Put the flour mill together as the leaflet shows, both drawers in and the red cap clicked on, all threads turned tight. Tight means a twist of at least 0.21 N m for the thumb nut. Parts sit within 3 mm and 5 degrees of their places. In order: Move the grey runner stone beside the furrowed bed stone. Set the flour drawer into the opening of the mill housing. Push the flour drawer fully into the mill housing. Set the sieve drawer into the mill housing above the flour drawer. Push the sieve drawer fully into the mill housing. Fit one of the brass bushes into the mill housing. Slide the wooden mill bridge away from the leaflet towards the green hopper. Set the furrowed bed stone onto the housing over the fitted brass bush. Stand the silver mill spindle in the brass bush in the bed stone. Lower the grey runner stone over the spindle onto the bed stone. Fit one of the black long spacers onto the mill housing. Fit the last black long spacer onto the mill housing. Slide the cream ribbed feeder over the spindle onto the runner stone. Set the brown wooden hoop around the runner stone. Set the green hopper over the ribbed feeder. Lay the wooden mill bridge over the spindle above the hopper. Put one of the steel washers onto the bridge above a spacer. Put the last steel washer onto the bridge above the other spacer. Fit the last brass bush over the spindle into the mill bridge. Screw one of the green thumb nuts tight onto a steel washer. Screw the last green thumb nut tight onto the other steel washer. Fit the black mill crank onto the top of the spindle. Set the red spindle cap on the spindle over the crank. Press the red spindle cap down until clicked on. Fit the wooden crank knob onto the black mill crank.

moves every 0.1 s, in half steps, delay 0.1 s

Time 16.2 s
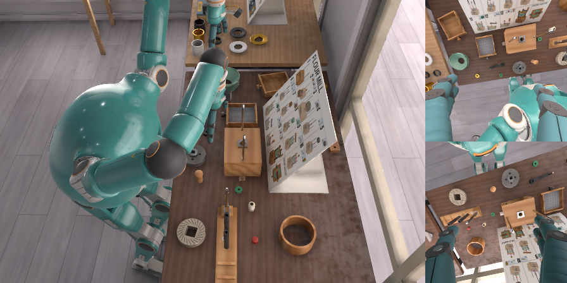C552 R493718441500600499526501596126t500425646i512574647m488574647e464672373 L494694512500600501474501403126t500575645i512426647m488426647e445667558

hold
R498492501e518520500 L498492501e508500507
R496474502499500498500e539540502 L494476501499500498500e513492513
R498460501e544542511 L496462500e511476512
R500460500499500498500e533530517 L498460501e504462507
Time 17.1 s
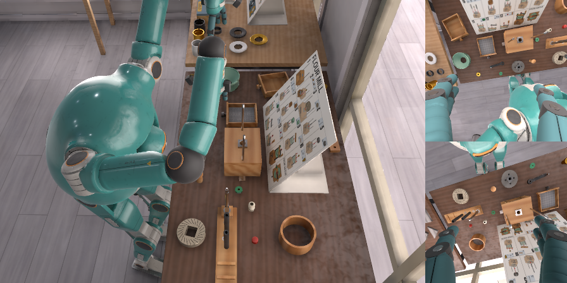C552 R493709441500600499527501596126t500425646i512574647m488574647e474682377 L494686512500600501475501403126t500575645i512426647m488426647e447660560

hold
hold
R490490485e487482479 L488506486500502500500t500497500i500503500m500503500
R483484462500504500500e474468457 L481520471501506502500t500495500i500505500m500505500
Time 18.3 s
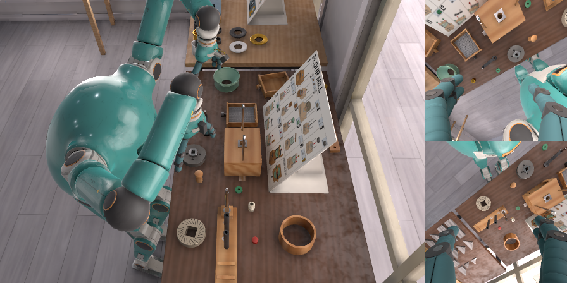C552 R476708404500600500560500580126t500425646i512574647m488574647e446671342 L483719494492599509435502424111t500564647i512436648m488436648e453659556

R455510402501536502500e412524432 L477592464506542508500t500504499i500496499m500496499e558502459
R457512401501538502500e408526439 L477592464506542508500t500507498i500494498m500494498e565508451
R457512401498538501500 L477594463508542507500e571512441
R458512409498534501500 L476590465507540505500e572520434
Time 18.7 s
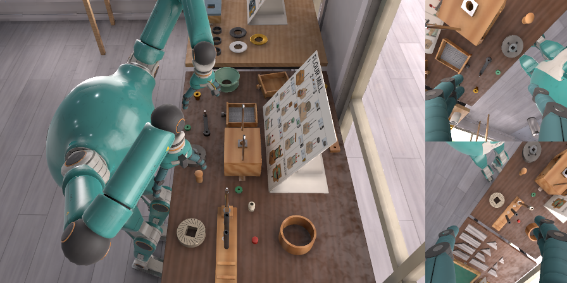C552 R466710382500600500580500559126t500425646i512574647m488574647e427676327 L478739486490598518414501448114t500566646i512435647m488435647e466660547

R469508430500526500500 L481568476506530504500e569536454
R479506454500516500500 L487544484504520503500e567558482
R486506469498512501500 L493532490501514502500e568580497
R487504471498512501500 L496524493501510502500e565592505
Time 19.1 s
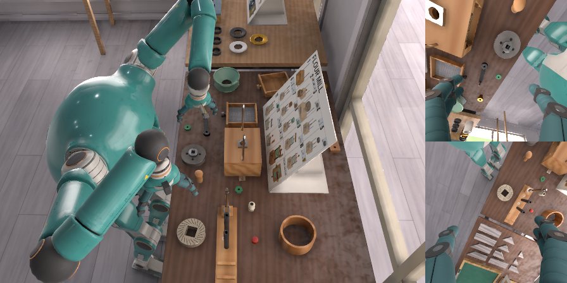C552 R460712368500600500590500545126t500425646i512574647m488574647e411681320 L475753481492597525405501468115t500566646i512435647m488435647e481668536

R486504467500512500500 L497514495500506500500e545572509
R486506469500510500500 Le521538505
R491502482500506500500
R497500495
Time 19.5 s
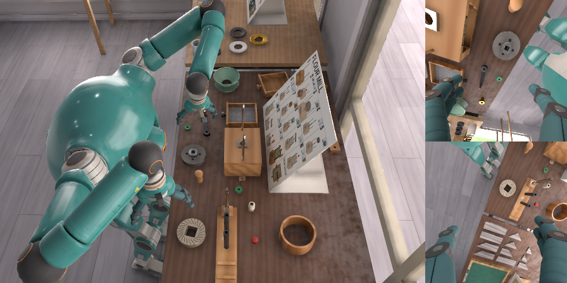C552 R457713361500600500593500537126t500425646i512574647m488574647e404684318 L475755480494597525404501471115t500567646i512435647m488435647e491682537

hold
hold
hold
L500500500
L504498503500498500500
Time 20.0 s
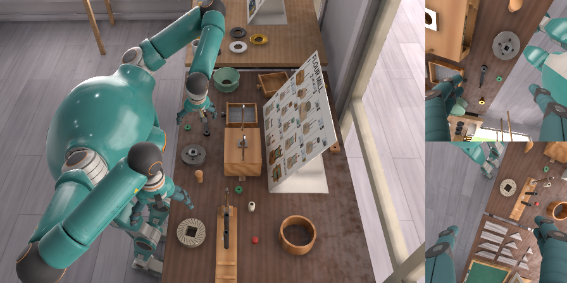C552 R457713361499600500593501537126t500425646i512574647m488574647e403684318 L475755480493597525404501471115t500567646i512435647m488435647e491682537

L507496505501498497500
L508496507503496496500e493488504
L512494510504496496500e491484505
L514492511504496494500e489484505
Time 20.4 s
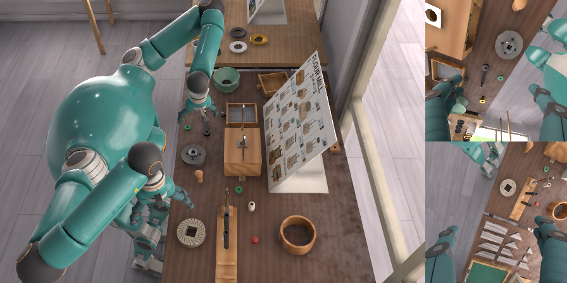C552 R457713361499600500593501537126t500425646i512574647m488574647e403684318 L476755481494596526405503469115t500567646i512435647m488435647e490681537

L518490513503494492500e487484509
L520488517504492491500e485482510
L521486519504492491500e483482511
L522484520504490491500e480480510
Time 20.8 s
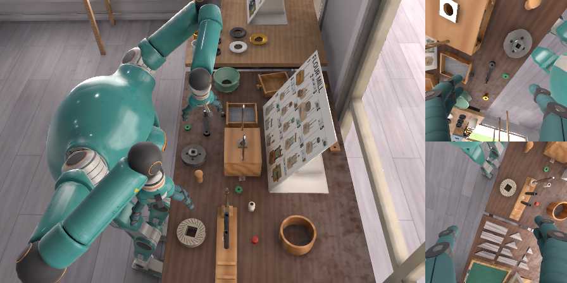C552 R457713361499600500593501537126t500425646i512574647m488574647e403684318 L480753484498596528407509465115t500567646i512435647m488435647e487678539

L525482523505488488500e478476514
L526480525505488488500e474474515
L527478527505488488500e474478515
L526476529503486487500e470480520
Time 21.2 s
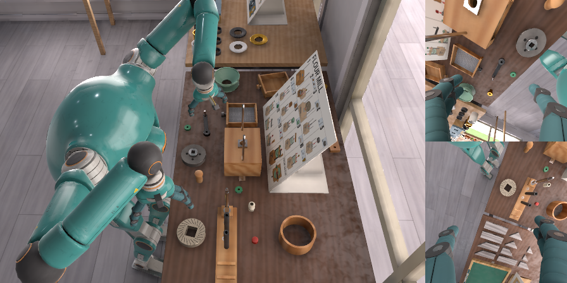C552 R457713361499600500593501537126t500425646i512574647m488574647e403684318 L485748490503595532412518457115t500567646i512435647m488435647e483673542

L527472531503484487500e467478523
L526470534503482487500e467480523
L524470535503482487500e467484523
L524470535500482487500e463486525
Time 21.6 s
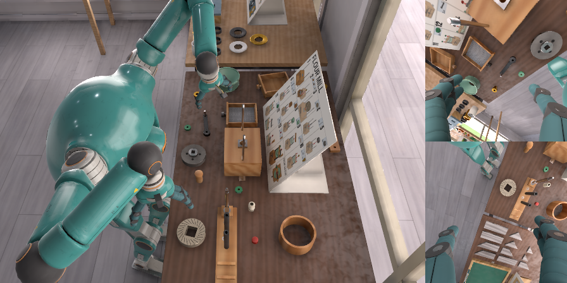C552 R457713361500600500593500537126t500425646i512574647m488574647e403684318 L491742497508594534420526447115t500567646i512435647m488435647e476668547

L523470536498482487500e463490528
L521470537498482487500e463492530
L516470537497482490500e465496529
L516470537495480491500e464500531
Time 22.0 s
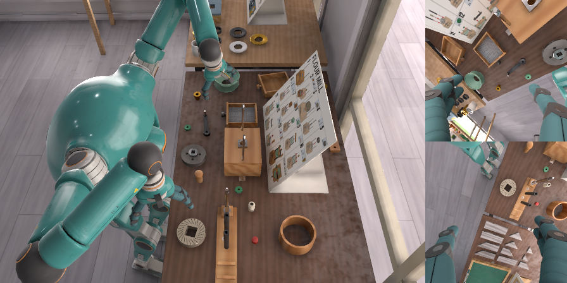C552 R457713361500600500593500537126t500425646i512574647m488574647e403684318 L496735505512593534431532436115t500567646i512435647m488435647e468666554

L514474536494480492500e466504531
L511476535492482493500e467508532
L510478533492482493500e472512532
L509480531490484494500e475516531
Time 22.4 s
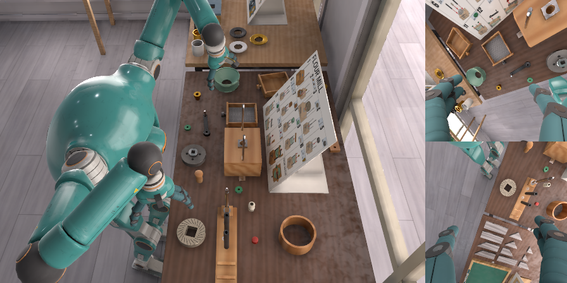C552 R457713361500600500593500537126t500425646i512574647m488574647e403684318 L499730513512595530442531424115t500567646i512435647m488435647e460668562

L508482529489484496500e477520530
L508486525489486496500e480522528
L506490521487488497500e484524526
L505490518487490500500e489526526
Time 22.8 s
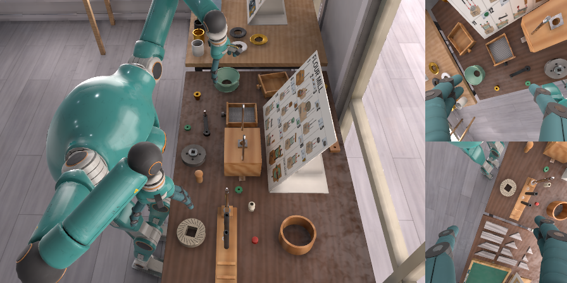C552 R457713361499600500593501537126t500425646i512574647m488574647e403684318 L500727518512596524451527417115t500567646i512435647m488435647e455672568

L505494515487490502500e494528523
L506496512487492502500e498528519
L506496508487494502500e500528518
L506498504487496502500e505526515
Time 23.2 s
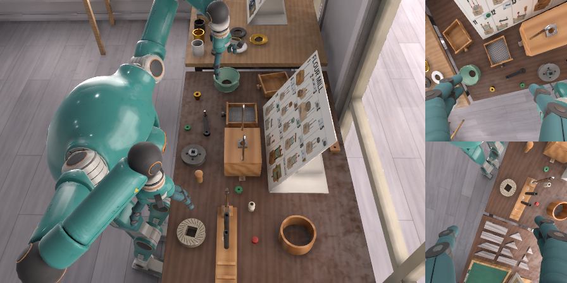C552 R457713361500600500593500537126t500425646i512574647m488574647e403684318 L502725522510599513458516411115t500567646i512435647m488435647e454679574

L504500500490498503500e511528512
L505500497490498503500e513526509
L505500493491500505500e517526507
L506498490491502505500e520522503
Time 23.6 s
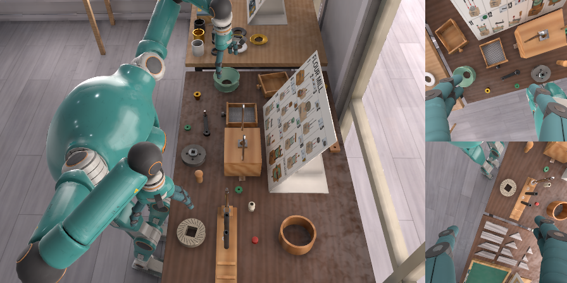C552 R457713361500600500593501537126t500425646i512574647m488574647e403684318 L503725521507600505459507409115t500567646i512435647m488435647e456685577

L507500487491502505500e521520503
L507498487493504504500e522516500
L506496486495504503500
L505496484497504504500
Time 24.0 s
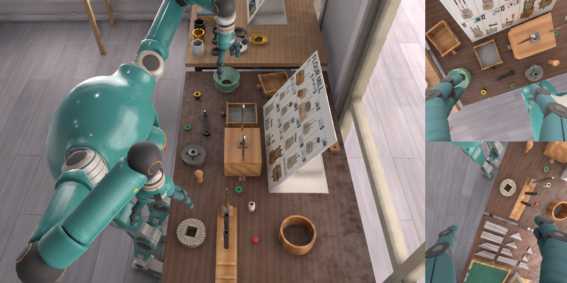C552 R457713361500600500593500537126t500425646i512574647m488574647e403684318 L504725518504600499457501410115t500567646i512435647m488435647e460689577

L503494485497506504500e523508493
L503496485497506504500e517502494
L503494485498506501500e516498492
L503494485501504502500e520498490
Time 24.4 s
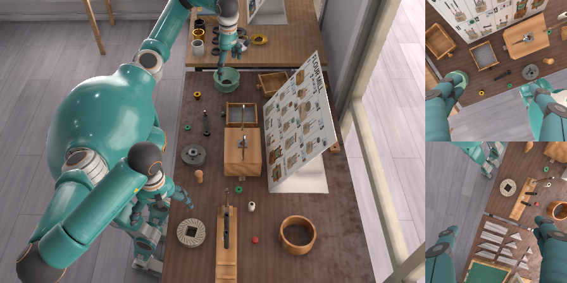C552 R457713361499600500593501537126t500425646i512574647m488574647e403684318 L505724515502600497453498412115t500567646i512435647m488435647e465691576

L503492485501504502500e516496492
L502494486501506502500
L501494488
L501494488501504502500
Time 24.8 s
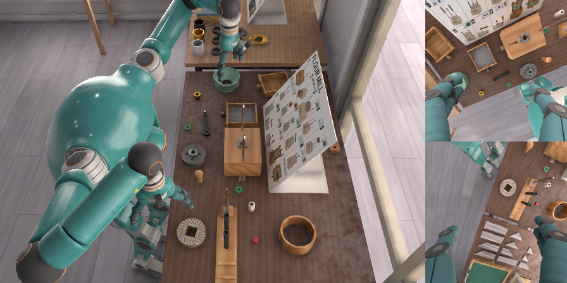C552 R457713361499600500593501537126t500425646i512574647m488574647e403684318 L505722512501600498450498413115t500567646i512435647m488435647e469690574

L502492490501504502500e509490491
L502492490502504499500
L500494491
L499496494503502501500
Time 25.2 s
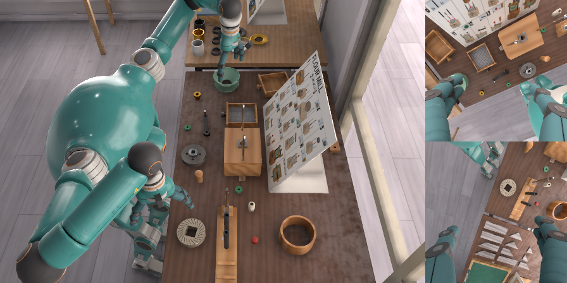C552 R457713361500600500593501537126t500425646i512574647m488574647e403684318 L506720509500600499448499415115t500567646i512435647m488435647e471689572

L500496496
L502496495500502500500e499492498
hold
hold
